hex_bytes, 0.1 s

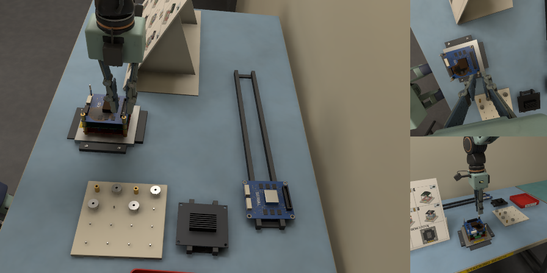R -119 558 600, 0 100 -1, 100 0 -1, 18. Base. Camera 675, 7 73 68, 100 -9 0

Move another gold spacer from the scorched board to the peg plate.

80180084D800800800DE3800800800
